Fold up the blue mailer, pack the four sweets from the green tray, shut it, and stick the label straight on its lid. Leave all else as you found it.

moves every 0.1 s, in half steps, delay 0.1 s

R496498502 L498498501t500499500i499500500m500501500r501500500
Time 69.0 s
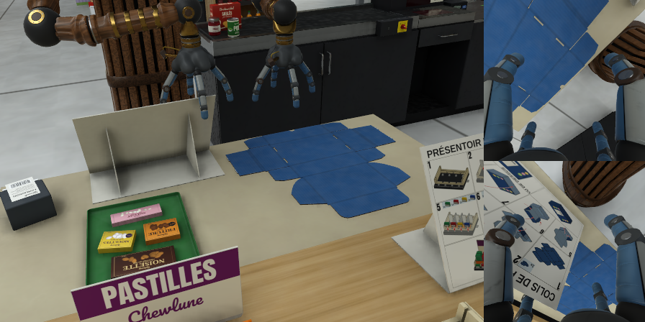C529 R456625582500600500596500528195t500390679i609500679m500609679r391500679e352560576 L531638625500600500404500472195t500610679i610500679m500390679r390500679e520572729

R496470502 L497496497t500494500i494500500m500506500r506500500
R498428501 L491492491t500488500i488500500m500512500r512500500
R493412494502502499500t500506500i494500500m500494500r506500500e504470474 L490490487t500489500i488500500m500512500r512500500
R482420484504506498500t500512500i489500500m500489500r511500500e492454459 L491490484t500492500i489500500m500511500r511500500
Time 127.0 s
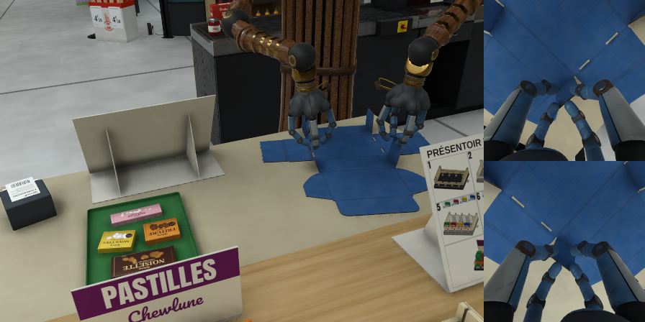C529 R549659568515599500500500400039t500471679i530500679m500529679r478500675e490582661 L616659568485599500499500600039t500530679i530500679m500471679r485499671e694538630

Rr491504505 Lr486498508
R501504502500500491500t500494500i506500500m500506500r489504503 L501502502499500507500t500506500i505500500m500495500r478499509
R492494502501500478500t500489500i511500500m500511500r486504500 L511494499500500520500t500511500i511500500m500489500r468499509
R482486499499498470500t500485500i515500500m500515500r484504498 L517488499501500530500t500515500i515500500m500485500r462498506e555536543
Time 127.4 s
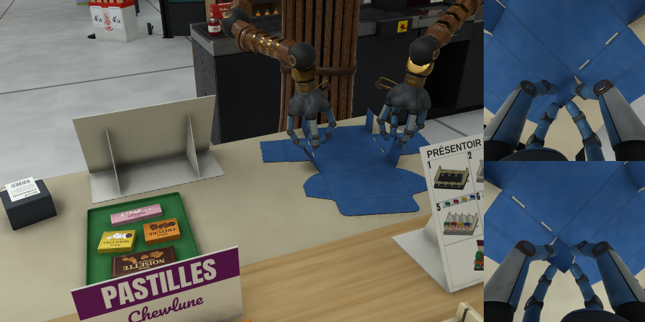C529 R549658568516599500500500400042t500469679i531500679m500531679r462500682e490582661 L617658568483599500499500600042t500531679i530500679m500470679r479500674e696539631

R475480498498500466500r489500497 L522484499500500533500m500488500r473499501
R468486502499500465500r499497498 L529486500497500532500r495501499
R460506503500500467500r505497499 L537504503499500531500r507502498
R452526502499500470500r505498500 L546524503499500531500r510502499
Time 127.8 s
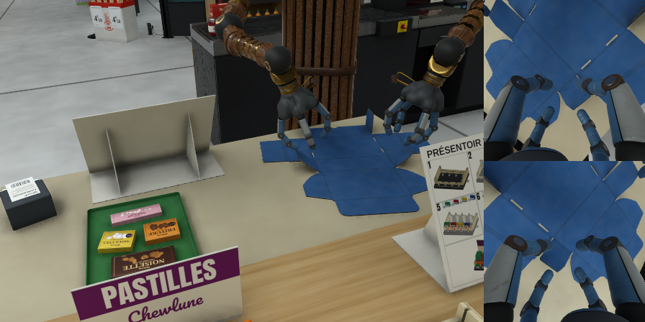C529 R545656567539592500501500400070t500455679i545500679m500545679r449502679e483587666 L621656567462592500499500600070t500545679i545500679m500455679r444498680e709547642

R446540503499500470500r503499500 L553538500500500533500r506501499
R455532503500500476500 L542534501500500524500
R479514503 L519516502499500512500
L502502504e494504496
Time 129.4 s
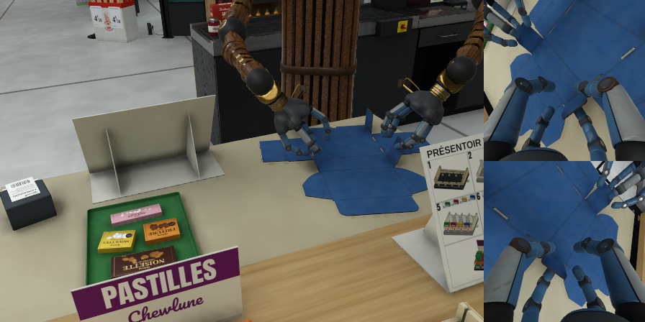C529 R552660567563577501503500400052t500464679i536500679m500536679r460500680e487591668 L613660569437578498497500600060t500535679i536500679m500455679r460500679e711567652

R572536504501500478500t500503496i492500495m500491494r515500494 L428536500499500522500t500500497i496500496m500513496r511500495
R555556506499500474500t500506499i493500498m500492498r512500497 L441554501498500525500t500497499i497500499m500507499r508500498
R536552508499500478500t500503500i498500500m500497500r504500500 L460552503498500521500i500500501m500502501
R516526506t500503500i497500500m500497500r503500500 L480528505498498510500t500498500i498500500m500503500r502500500
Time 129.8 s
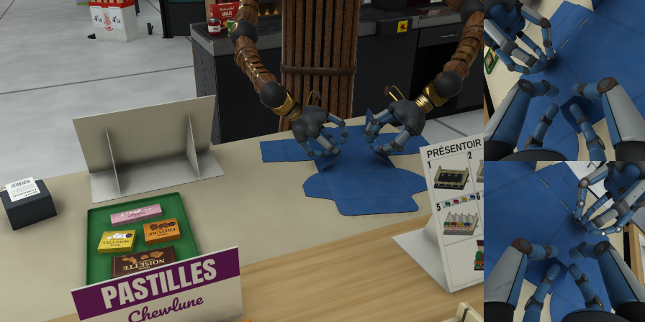C529 R569666567575567502503500400035t500470675i525500674m500525673r475500673e499593666 L597666568425567499497499600042t500532676i528500674m500470675r471500674e702582652

Rt500505498i494500498m500494498r505500498 Lt500496499i495500499m500505499r504500499
Rt500505499i493500498m500494498r505500498 Lt500495499i494500498m500506498r503500499
Rt500505499i493500498m500494498r506500498 L497500503t500495499i494500498m500506498r504500499
Rt500505499i494500498m500494498r506500498 Lt500495499i494500498m500506498r505500499
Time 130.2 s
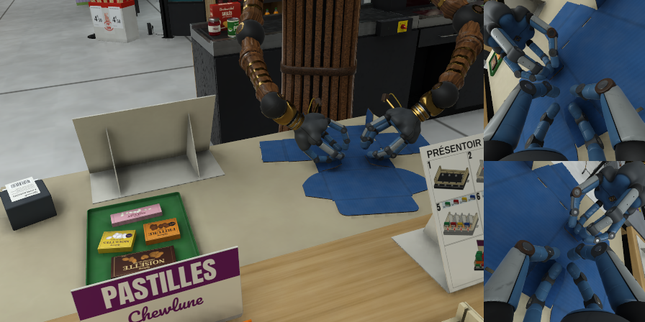C529 R571670567577563502503500400024t500476674i520500672m500519672r480500672e503593665 L595670568423563498497500600034t500528675i525500674m500474674r476500673e699587654

Rt500505498i494500498m500494498r506500498 Lt500495499i494500498m500506498r506500499
Rt500505498i494500498m500493498r506500498 Lt500495499i494500498m500506498r506500499
Rt500490506i515500508m500516508r482500510 Lt500495498i494500498m500506498r506500498
Rr477500512 Lt500495498i493500498m500507498r506500498
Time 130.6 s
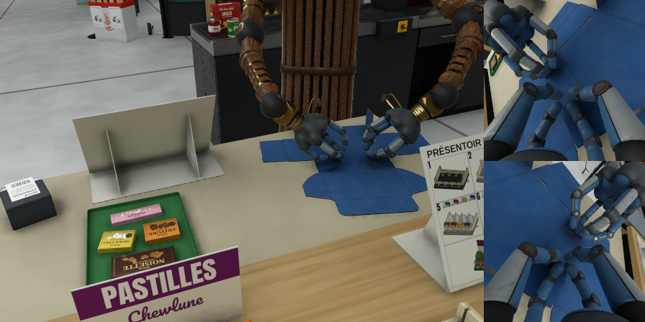C529 R571670567577563502503500400013t500481673i514500670m500513670r487500670e502593665 L595670568423563497497500600022t500522674i518500672m500481672r481500672e699587654

Rr475500511 Lt500510505i514500508m500487507r484500508
Rr483500505 Lm500485508r479500510
Rr485500504 Lr477500510
Lr484500505
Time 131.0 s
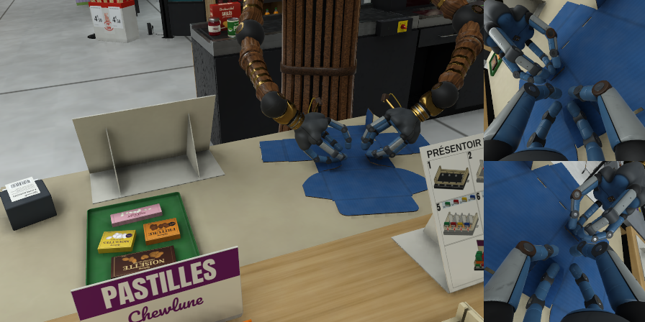C529 R571669567577564502503500400039t500471679i529500678m500529678r471500680e502593665 L595670568423563497497500600032t500527677i524500677m500476677r475500677e699587654

Lr486500505
R494488505 L503488503r487500504
R486458508500500504500r488500502 L510458507500500496500e519464489
R479434512500500509500r493500501 L517434512499500489500
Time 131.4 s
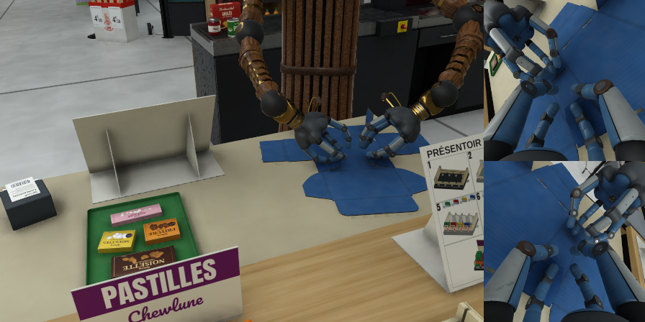C529 R571668567577564502503500400040t500470679i529500679m500530679r465500681e501593665 L595668568423563497497500600040t500530679i529500679m500471679r466500681e700586654

R469426519499500512500r499500499 L524424518500500487500r498500500
R462432524500500513500r508500498 L532430523500502487500r506500498
R456438524500498513500r510500497e452488506 L539438524500502485500r510500497e537428494
R464452532497498512500t500506500i496500501m500496501r511500498 L531456525502498486500t500499500i499500500r509500497e527434492
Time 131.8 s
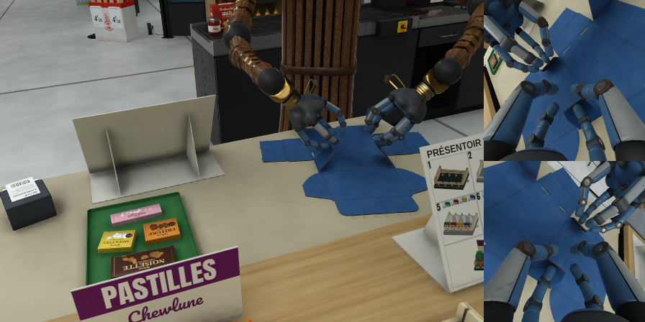C529 R564654570570571501502499400040t500470679i529500679m500530679r461500681e489596671 L600654571429570497497501600040t500530679i529500679m500471679r461500682e710571653

R486476551491500513500i496500500m500496500r508500498 L504482523508494490500t500494497i491500496m500509496r514500494e508458488
R504496566483502512500t500506500i495500500m500495500r506500500 L484502523512490492500t500499500i498500500m500501500r504500499e491478480
R511500572481502511500i495500500m500494500r506500500 L475508522512488492500t500497499i495500498m500505498r506500498e485480476
R512500580479502512500t500502500i496500500r505500500 L472510526511488491500t500490495i485500492m500515492r515500492e480478472
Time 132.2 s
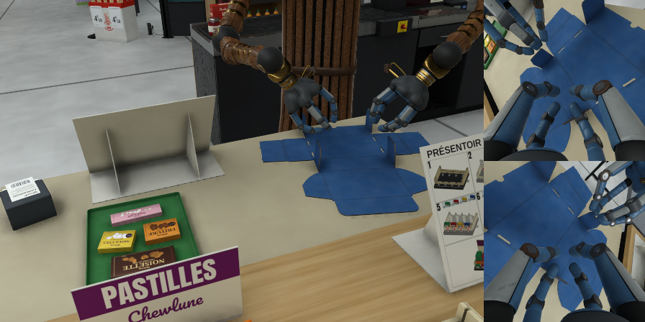C529 R560649580562578494502491400030t500476679i526500679m500526679r472500679e478602682 L603650576436576498491496600032t500526677i524500677m500475677r474500677e714560651

R512500589476502515500t500504498i495500497m500495497r505500497 L470512527513486490500t500500501i502500501m500499501r499500501e480474472
R509500593475500518500t500515492i481500489m500481489r519500489 L469512529513484490500t500497499i495500498m500505498r505500498e476470467
R506502590473496519500t500505500i496500500m500495500r505500500 L467514528515482489500t500506504i510500505m500491505r491500505e470468463
R502504582474492521500i502500503m500502503r505500503 L468518526515480489500e466474463
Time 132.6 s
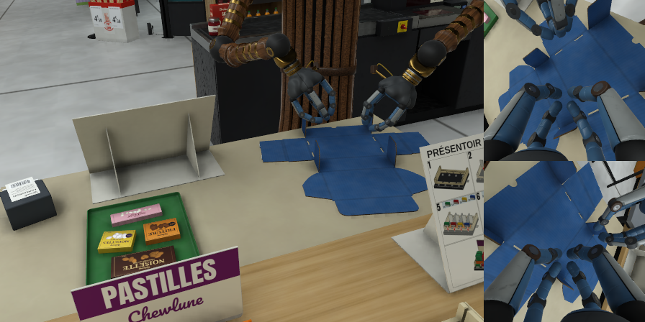C529 R562649598553582478502473404014t500483676i517500675m500517676r481500676e475616702 L597653582442581498480487597025t500523677i521500676m500479676r479500676e711553646

R497506576477490522500t500498504i504500505m500504505r495500505 L470522520515480489500e461480463
R493508571478488523500t500502501i499500502m500499502r502500502 L470524516513480490500e459482464
R489508567479486525500t500502500i496500500 L471524513512480488500e454482462
R486508566479486525500t500510495i485500492m500485492r516500492 L472526511512480488500e450490463
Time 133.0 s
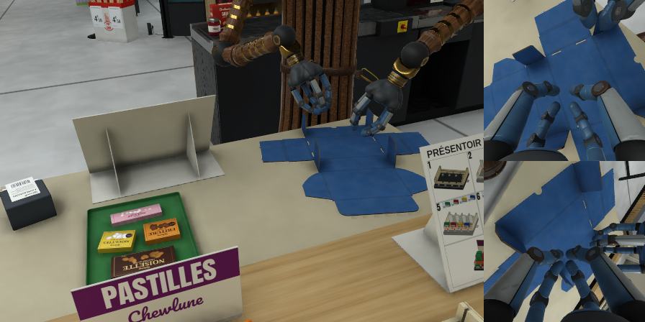C529 R562649614542583464514455412012t500485679i517500679m500517679r483500679e476625720 L591658586449586499464479591033t500527679i526500678m500474678r474500678e703547638

R486510566481486526500t500501500i498500500m500498500r502500500e467496544 L473530508511480491500e449496466
R486512566481486526500t500498501m500501501e457488531 L474530505510480489500e450498468
R486514561484484527500t500500501i501500502m500500501r500500501e453482522 L477530504510480489500e450502472
R485516558486486528500t500505500i496500500m500495500r505500500 L479530503509482491500
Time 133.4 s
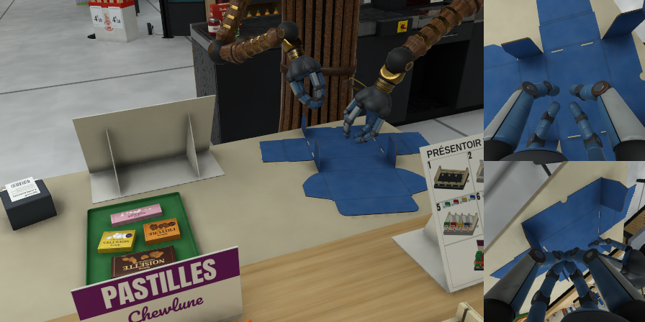C529 R560650626532583454529446421006t500488678i513500678m500513678r487500678e469626732 L586664587455589500450475583033t500527679i527500678m500474678r473500679e693545630

R484518556487486530500i495500500r506500500 L484528503507484492500
R483520554491488533500t500506500i494500500m500494500r506500500 L488526503504488494500
R482522552492488535500t500504499i495500499m500495499r505500498 L490522502503492497500
R482524548493488534500t500507497i492500496m500491496r510500495 L495520502501494497500
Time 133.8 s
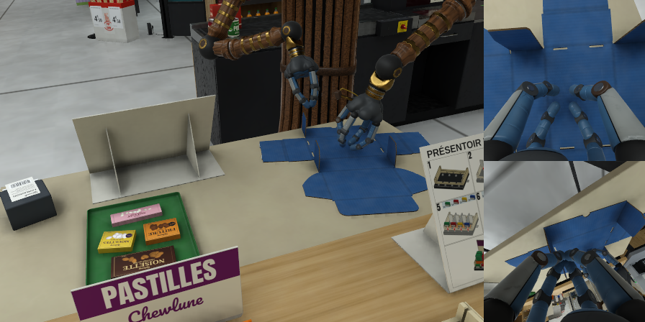C529 R556654638519583447549445432004t500489680i513500680m500512680r488500681e460621734 L582671587461592501438473573033t500527679i527500678m500474678r473500679e685547627

R483528541494488531500t500508496i491500495m500490495r511500495 L497518503501494497500
R481550522496488526500 L496518502502494499500
R481568502498488519500 L496522502502496499500m500498501e482516495
R487548495500492509500 L495522504r497498502
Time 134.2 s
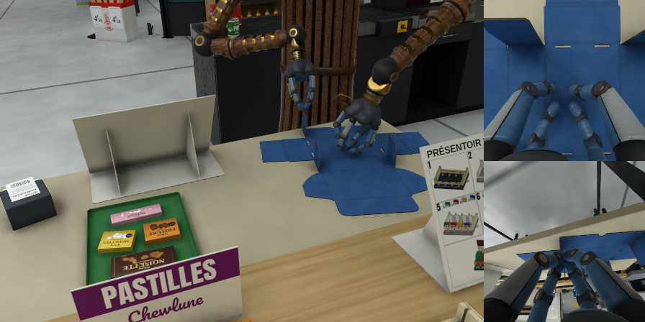C529 R551662647503582443569457442002t500490681i512500681m500511681r489501681e455616730 L581675587463593500433473569031t500527679i527500678m501476677r476501677e683549626

R495516498501496502500t500506497m500491496r509500495 Lm498494504r495497504
Rt500506496i492500496m500491495 Lm497492506r493496505
Rm500492495 Lm496491506r491495506
Lm496489507r490494506
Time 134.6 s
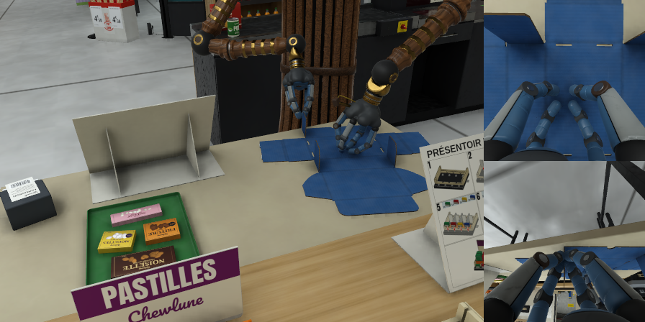C529 R550668647502582442573459445002t500490681i512500681m500511681r489501681e453615729 L581676587463593500432473568028t500527679i527500678m502479675r479503675e682549625

R498500501m501492495 Lm496488507r489494506
R500500496r508501495 Lm496487507r488493506
R501498488 L495518504m496485507r487493506
R503498483t500506497 Lm496484507r486493506
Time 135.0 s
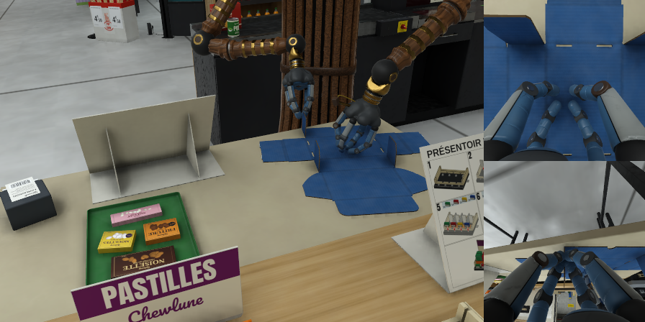C529 R549668646502582442573459445002t500490680i512500681m501512680r489501681e453615729 L581676587463593500432473568029t500527679i527500678m501479676r478502677e681548625

R502500479i493499496 Lr486493507
R502496479t500505497 Lm496483508r485492507
R502486481502500499500r508501496 Lm496482508r484492507
R502480479m500493496 Lm497481508
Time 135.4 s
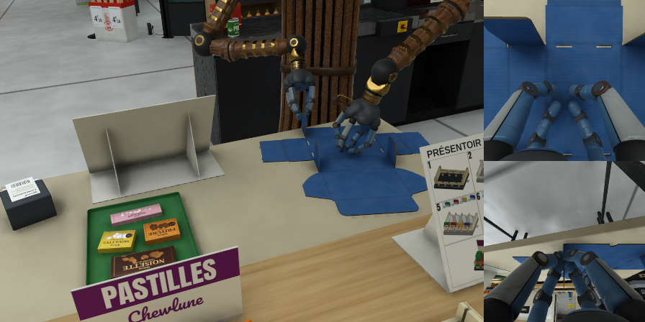C529 R550668642502582443573460445002t500490680i512500681m501511680r490500680e455616727 L581676587463593500432473569030t500527679i527500678m500478677r477501677e681548625

R499478474503500501500r506502497 Lm497481508r483493507
R499478470504500500500m500493496 Lm498480508
R501476464504500500500t500505497r505503497 Lm498479508r482493507
R501474458504500500500 Lm498479508
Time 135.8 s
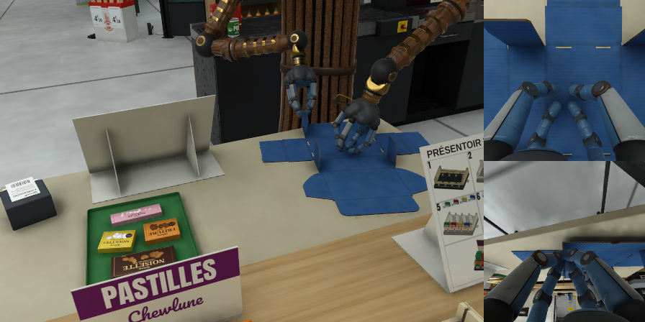C529 R550663638502584445573461444003t500489680i512500680m501511680r491500680e457616724 L580675587463593500432474569030t500527679i527500678m499477678r476500678e681548625

R501476453504500500500i493499496r505504497 Lm498478508r481493507
R499482450504500500500t500505497m501494497 Lm498477508r480493507
R500486447504500500500t500504497i494499496m501494496r504504497
R501492458 Lm499476508r479493507
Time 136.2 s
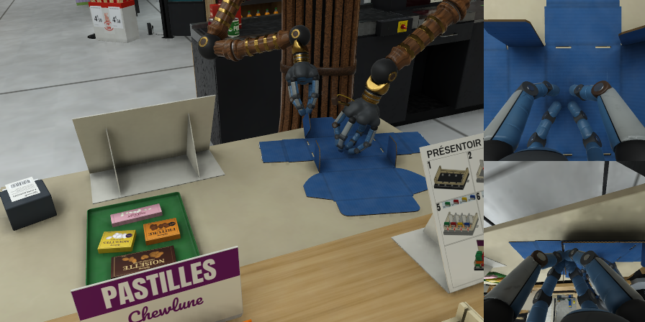C529 R551658629502586449573464442003t500489680i512499680m502511680r490501679e461616717 L580675587463593500432474568031t500527679i527500678m499476678r476500678e681548625

Lm499475508r478493507
R500500496500500500500
Rt500516490i477499485m500477485r521503486 Lm500474508r477493507
R498504521498500501500t500513491i480500487m500480487r518502488
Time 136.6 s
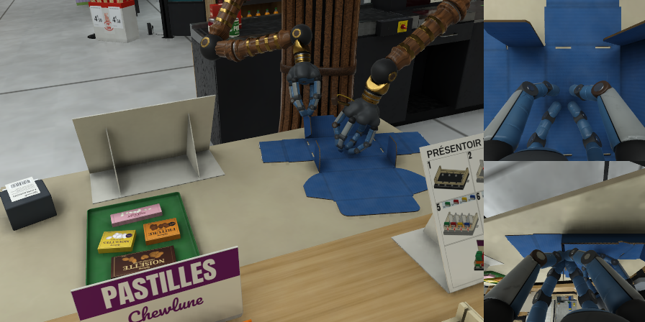C529 R551657624502587450573465441003t500489679i512499680m502512679r490501679e463616713 L580675587463593500432473568032t500527679i527500678m499476678r476499678e681548625

R497508556494500501500t500499497i496500495m500496495r502501496 Lm500474509r476494508
R504508582493500499500t500484500i514500499m499514499r484501500 Lm501473509
R512502589493500499500t500481501i520500501m499520501r478501502 Lr475495508
R531504572494500501500t500484502i517501502 Lm501472509
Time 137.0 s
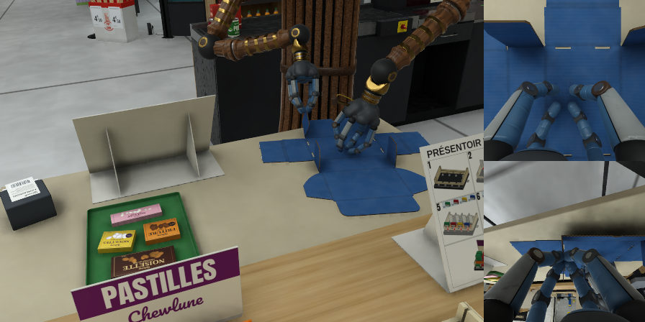C529 R551658634502585447573462443008t500485677i513499677m501513677r488501677e460617721 L580675587463593500432473568032t500527679i527500678m499475677r476499678e681548625

R555510543494500501500r490499502 Lr474495508
R575516521491500500500r497499500 Lm502472509r474496508
R584520506489502501500 Lr473496508
R590522499487502500500 Lm502471510
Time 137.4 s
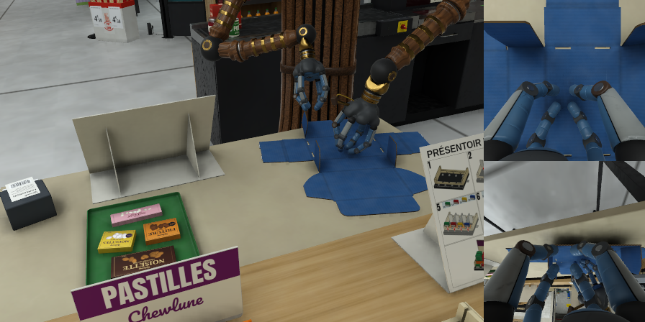C529 R562659645503581442573459446041t500470679i530500679m501530679r470501679e465621722 L580675587463593500432473568033t500527679i527500678m499475677r476499678e681548625

R589520497487500500500t500501500m499499500r500499500e579536499 Lr472497509
R567514498489498501500e559526504 Lm503470510
R531506501 Lr471497509
R505502502 Lm503469510
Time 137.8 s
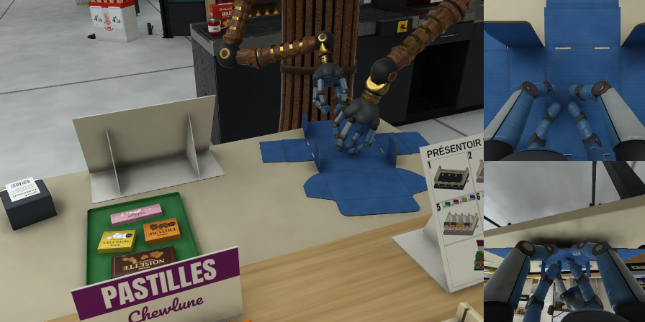C529 R580663644502576435573455449040t500470679i530500679m500530679r470500679e482628722 L580675587463593500432473568032t500527679i527500678m499475678r475499678e681548625

R498500501499500498500 Lr471498509
Lm503468510
R498508495 Lm504468510r470498509
R497524484500498500500 Lr470499508
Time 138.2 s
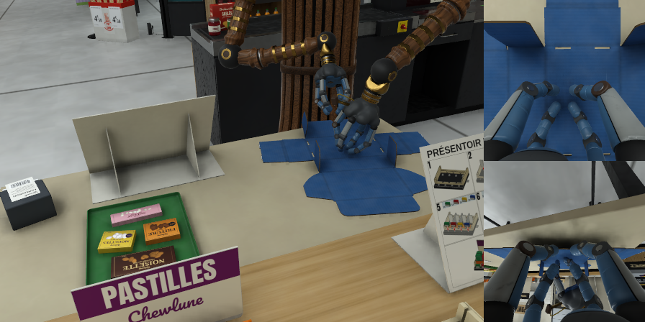C529 R581664644502575434573454449039t500471679i530500679m500530679r470500679e482628722 L580675587463593500432473568032t500527679i527500678m499475678r475499678e681548625

R496534477 Lm504467509
R498534481497498499500 Lr470499508
R499522478 Lm505466509r470499508
R500506467502500499500 Lr470499508
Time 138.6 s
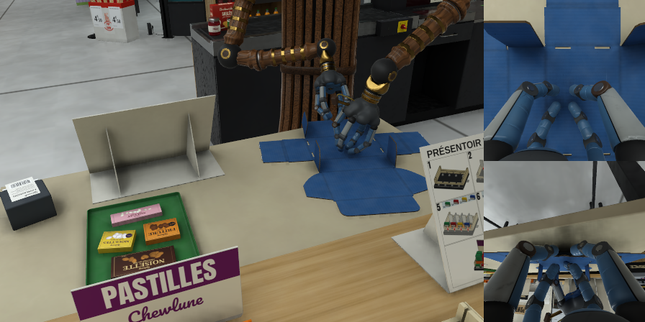C529 R581670640503575434573454451039t500471679i530500679m500530679r470500679e481628721 L580675587463593500432473568032t500527679i527500678m499475678r474499678e681548625

R500486461505500496500i499500500m500499500r501500500 Lm505465509r469499508
R499468465509496491500
R497462469513494485500t500503499i496500498m500496498r504500499 Lr470500509
R492466468518492481500t500508496i488501494m500489494r511500495 Lm505464509
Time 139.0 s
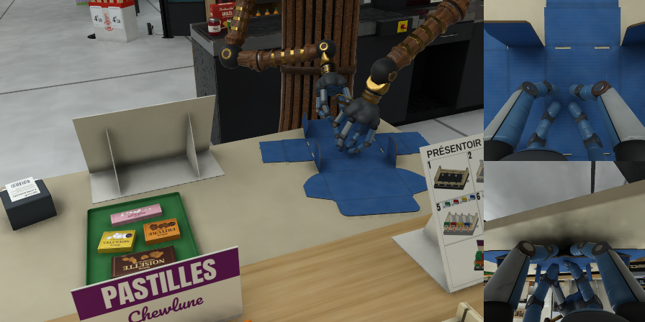C529 R581668632506577437572453449039t500470679i530499679m500529679r470500679e483628720 L580675587463593500432473568032t500527679i527500678m500475678r473499678e681548625

R491472467520492477500t500516492i477502488m500479489r520500489
R491476465522490477500t500521488i468502481m500471483r528500482 Lm505464509r470500509
R490482469524490476500t500524485i465502476m500469478r531500478
R490488474525490478500t500515490i475502481m500480485r521500485 Lm504464509
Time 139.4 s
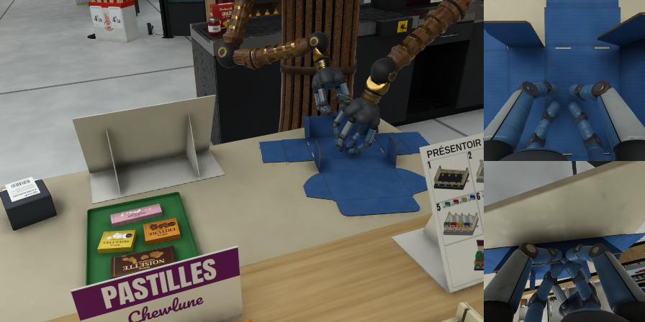C529 R580662626522584450568451446006t500484672i515498672m500510669r488500670e480626717 L580675587463593500432473568033t500527679i527500678m501474679r473500678e681548625

R491490476526492479500t500513492i478503484m499483488r521500485
R491492476528492480500t500512493i479503486m499484489r520500486
R490496478527492481500t500514491i476503483m499481486r523499483 Lm503464509
R490498478525492482500t500515491r524499483
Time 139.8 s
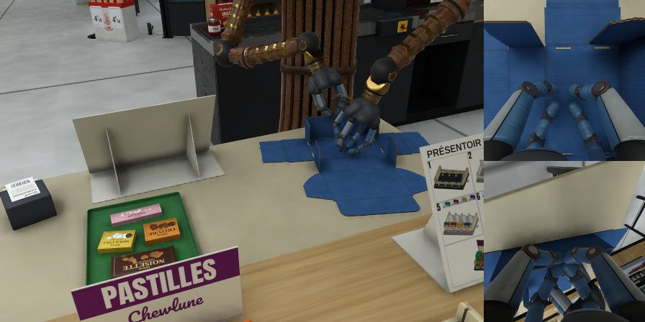C529 R580661622538588470564452440000t500487671i511497670m501507668r489501670e478623711 L580675587463593500432473569034t500527679i527500678m501474679r473500679e681548625

R492504482524492485500t500516490i474503480m499478484r526499481
R496514486522494490500t500516489i473502479m499477483r527499480 Lm502464509
R498524492520494495500t500516489 Lm502464508
R501532493519494498500t500516489i472502479m499476482r528498479 Lm501464508r471500509
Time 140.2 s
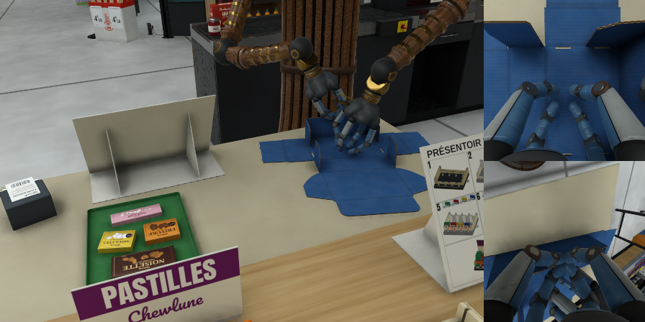C529 R579661619548587487562456436000t500489671i511498671m501507668r489501670e478619704 L580675587463593500432473569034t500527679i527500678m501473679r473500679e681548625

R502530495514496498500
hold
R501530502i472502478 Lr471501509
R502530504 Lm500467509r471502509
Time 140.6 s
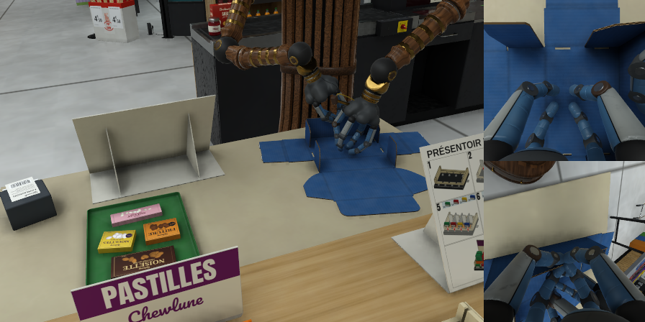C529 R580662618551586498563461433000t500489671i510498671m501507669r490502670e479616699 L580675587463593500432474569036t500527679i527500678m502471679r473499679e681548625

Lm499467509
R502530505 Lm499468508r471502508
R502532505 Lm498468508
R502536504 Lr472502508
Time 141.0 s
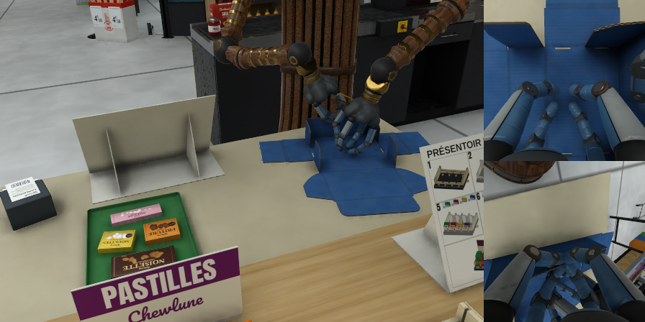C529 R579662618551586498563461433000t500489671i510498671m501507669r490503670e479617700 L580675587463593500432474569036t500527679i527500678m502471679r473499679e681548625

R503540503 Lm498469508
R503544503 Lm497469508
Lm497470508
R503544503 Lm496470508r472503508
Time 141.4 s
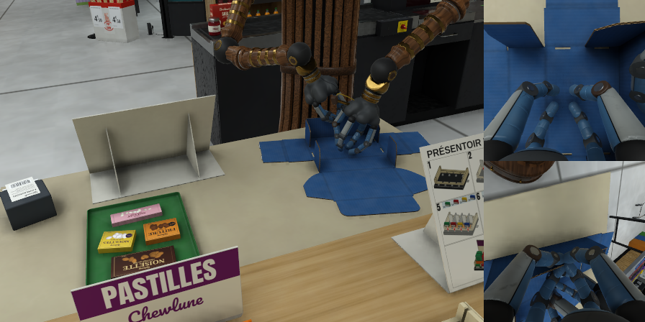C529 R579662618552585498563460433000t500489671i511498671m501508668r491503670e479617700 L580675587463593500432474569036t500527679i527500678m502471679r473499679e681548625

hold
Lm496471508r473503508
Lm495471508
L502506505t500505500i506500501m495465507r467503507
L500466504t500511500i511500501m495458505r460503505
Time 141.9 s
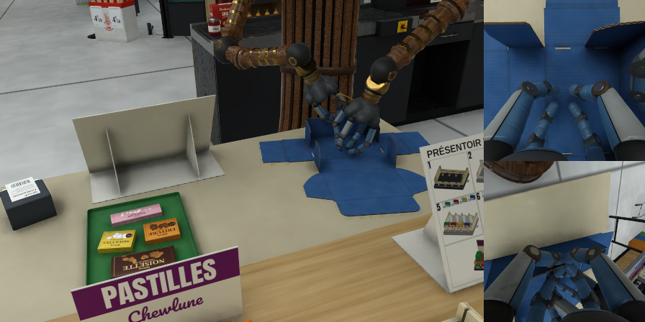C529 R579662618552585498563460433000t500489671i510498671m501508668r491503670e479617700 L580675587463593500433474569036t500527679i527500678m502472679r473500679e681548625

L502438499498502505500t500514500i514500500m495458501r460501500e527462505
L505428491493506510500m498483497r493499496e539462513
L515440484491512513500m502516496r517498496e548486522
L521460475486518517500m503526496r523498496e557514533
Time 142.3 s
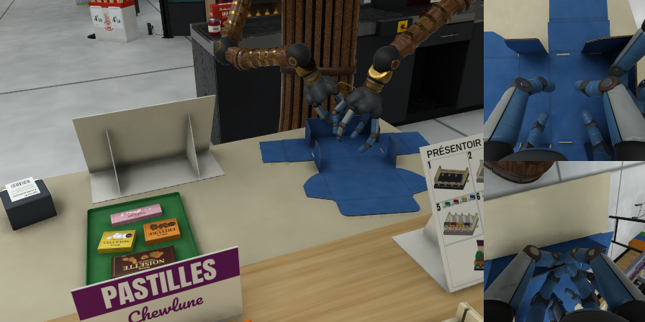C529 R579662618552585498563460433000t500489671i510498671m502509668r491503670e479617700 L581663586461592498435473571091t500541679i539500679m497430683r434502683e686541626

L524472471483520521500m503523497r517498497e560532541
L525476469482520524500e561546547
L527476468481520522500
L527476468481520522500m500502499r502500500
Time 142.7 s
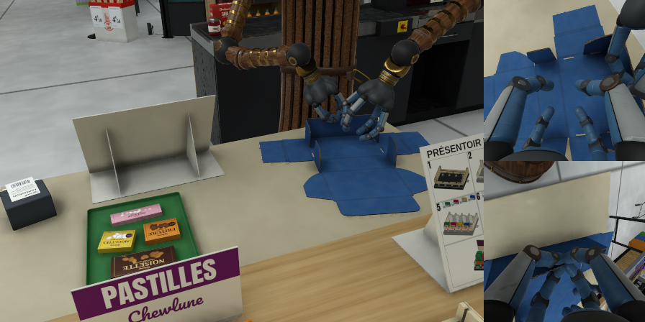C529 R579662618552585498563460433000t500489671i510498671m502509668r491503670e479617700 L585655580447585494450474583066t500542679i542500679m500456680r456500679e699546634

L525476469481518522500
L525478469481518522500
L524478467481520522500
L524478467481520522500
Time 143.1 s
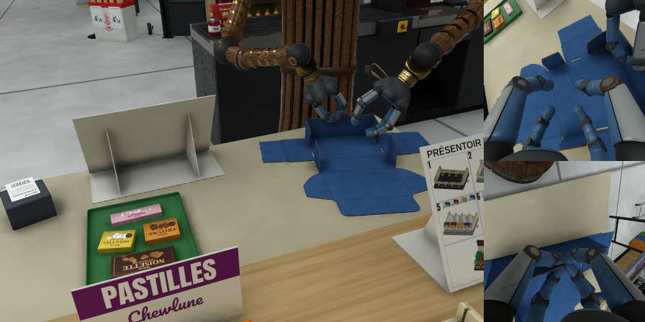C529 R579662618552585498563460433000t500489671i510498671m502509668r491503670e479617700 L591649573433574492467480592064t500542679i542500679m500458679r458500679e708560646

L524480465483518521500
L525484458484516518500e484552514
L523496445488512512500e469538494
L523510430494506507500e453526475
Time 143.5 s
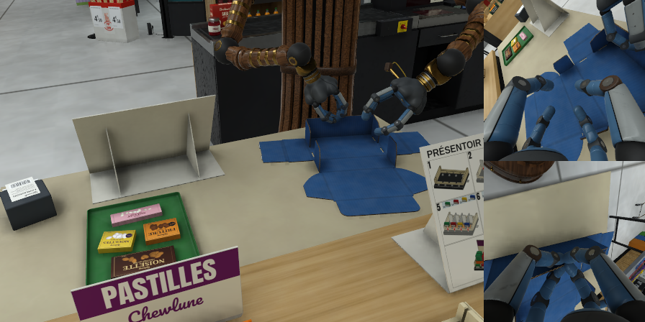C529 R579662618552586498563460433000t500489671i510498671m502509668r491503670e479617700 L595644566423563493481488597064t500542679i542500679m500458679r458500679e708574653

L517530435497502503500e447522467
L512550453e451524474
L505566473e456530485
L500578491e459534492
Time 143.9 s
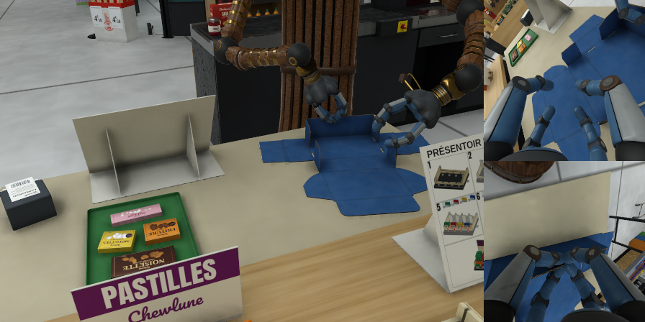C529 R579662618552586498563460433000t500489671i510498671m502509668r491503670e479617700 L601650552419558494487491599064t500542679i542500679m500458679r458500679e698580647

L498564505
L498532521
L499508527
L500498529497500499500
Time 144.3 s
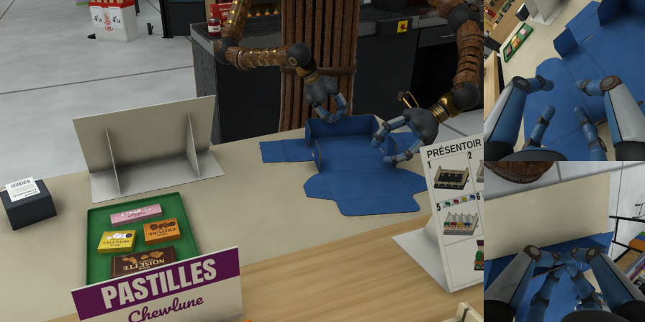C529 R579662618552585498563460433000t500489671i510498671m502509668r491503670e479617700 L601662552419558494486492599064t500542679i542500679m500458679r458500679e693586648

L499490527495500502500
L497480528492500506500
L498472534488500508500r497506500
L499466542483498510500r497510500e543518555
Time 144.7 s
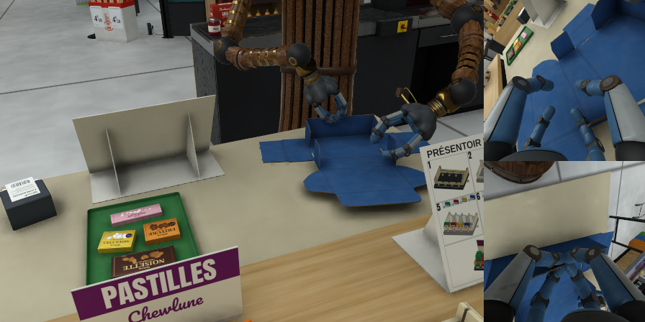C529 R579662618552585498563460433000t500489671i510498671m502509668r491503670e479617700 L601659557418557491487497599064t500542679i542500679m500458679r460492678e699588654

L498466549479498512500r496511501
L498470554478500510500r497513501
L495474557479502507500r496514501
L492480559485502505500r496511501
